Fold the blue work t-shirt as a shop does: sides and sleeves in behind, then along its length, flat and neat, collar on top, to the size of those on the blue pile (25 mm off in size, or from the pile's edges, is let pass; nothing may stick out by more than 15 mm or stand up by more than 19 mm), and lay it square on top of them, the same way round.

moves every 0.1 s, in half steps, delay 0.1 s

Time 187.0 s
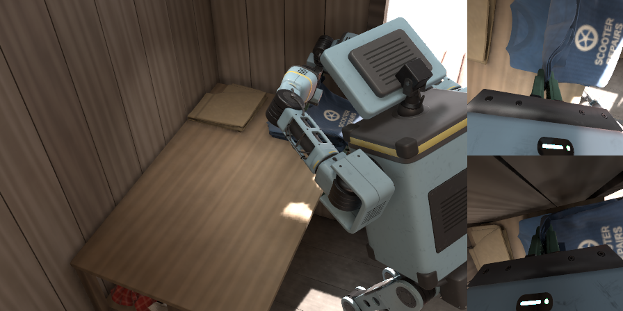C542 R565805707499593538590518460007e626747639 L545807658499593538590517461007e520736567

R514500497500500500500 L512500496500500500500 B505503502
R518500498 L515500496 B506503502
R523500494 L521500495500502500500 B508504503
R527500492500502500500 L525500493 B509504503
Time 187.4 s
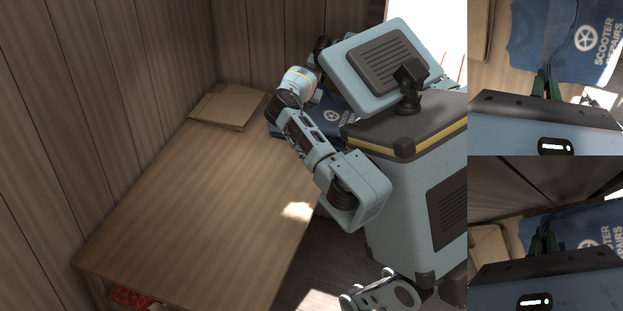C542 R565805707499592538590518461007e628746642 L545807658499593538590517461007e518735567

R530502492 L527500492 B510505504
R533502491 L530500492500500500500 B511506505
R537500489499502502500 L533500491500502500500e514488505 B513507505
R538500488 L534500490e514488505 B513507505
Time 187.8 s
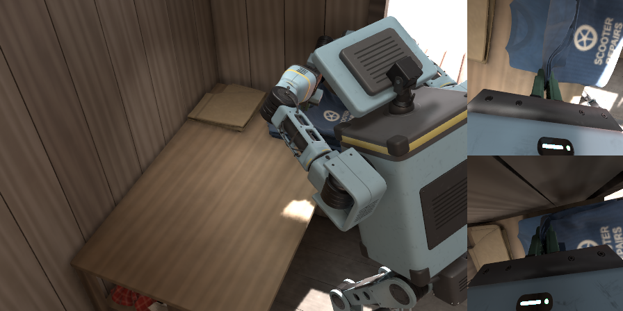C542 R565805707499592538590518461007e631744648 L545807657499593538590517461007e515734569

R540500489498502499500e545482510 L536500491500502500500e515490503 B514507505
R543502489 L540500489e514492505 B514507505
R544498487500502500500 L538498488e517490507 B515507505
R544500487 L537500490500502500500e516488505 B515507505
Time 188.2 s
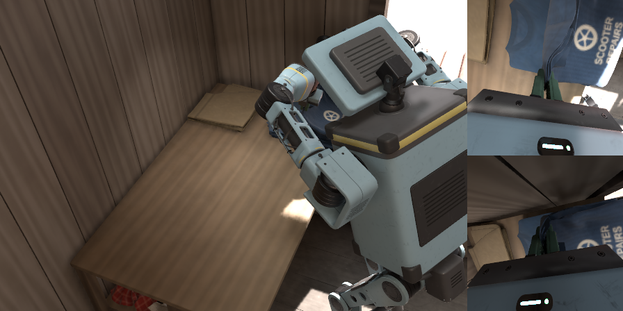C542 R565805707499593538590518461007e633740653 L545807657499593538590517460007e511732571

R544502487500502500500 L540502490e515492503 B515507506
R541500488 L537500490e517494507 B514507506
R540500487498502499500 L538500489500502500500 B514507505
R540502487498502499500 L536500489 B513507505
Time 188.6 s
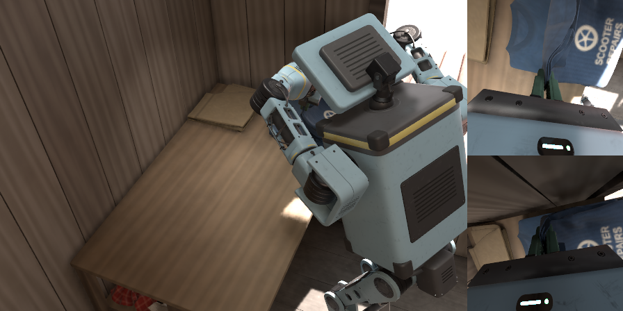C542 R565805707498592538590518461007e636738658 L545807658499593538590517461007e508730574

R537498491 L533496493 B513507505
R534500491500502500500 L530502490500500500500 B512506504
R530500490 L527502491500502500500 B511505503
R527500491 L525500494 B509505503
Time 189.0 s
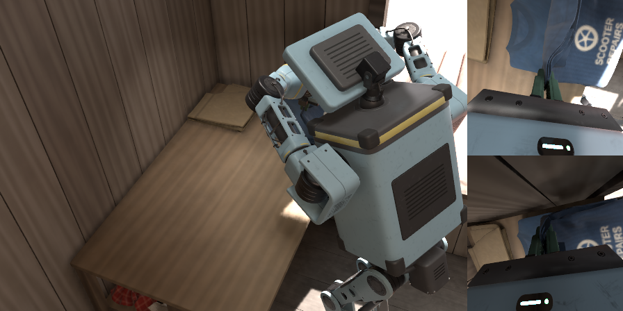C542 R565805707499592538590518460007e636738662 L545807657499593538590517461007e504729577

R525500494 L522498494 B508504503
R519500495 L518500494 B506503503
R514500495500502500500 L512500497 B505502502
R511500496 L510500497500500500500 B503502501
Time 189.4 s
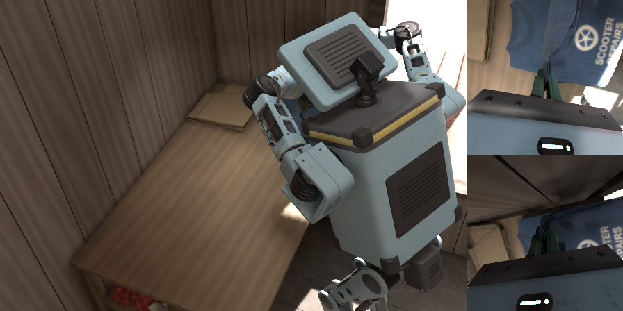C542 R565805707499592538590518461007e637738664 L545807657499593538590517461007e503729578

hold
hold
hold
hold
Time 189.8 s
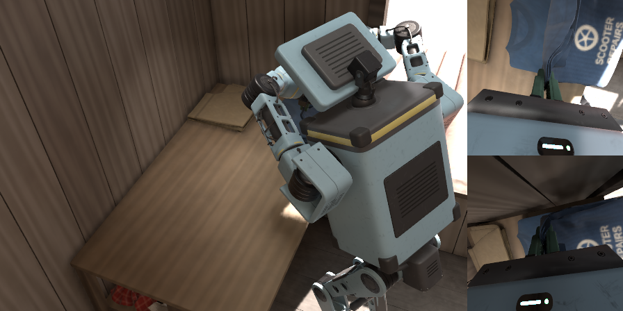C542 R565805707499592538590517460007e637738664 L545807657499593538590517461007e502728579

hold
R500500500
hold
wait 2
R496504502 L496504502
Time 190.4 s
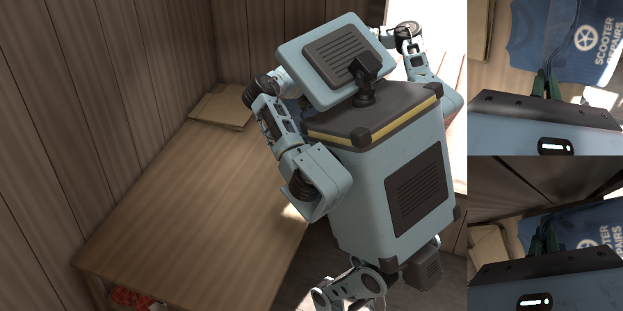C542 R565805707499592538590518460007e637738664 L545807657499593538590517461007e502728579

R489508504498500499500 L492508504500500497500
R486510504500500497500 L488510506
R485510506500500497500 L485510506500500497500
R487512507498498496500 L485512506500500497500
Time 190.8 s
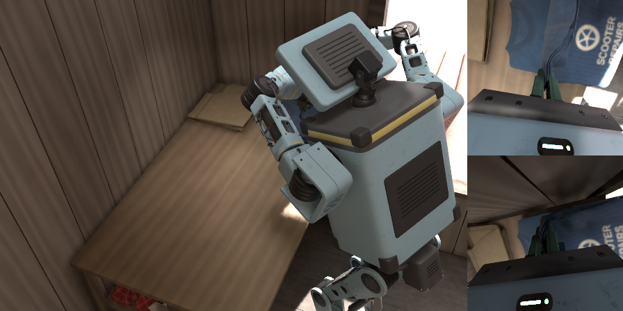C542 R563807707500593538590517460007e635738664 L544808658500593538590516460007e501730579

R485514506498498496500 L485514506498498496500
R482514506 L484516508498498496500
R483516509500500497500 L481516508498500496500
R483518509498500496500 L481516508498500496500
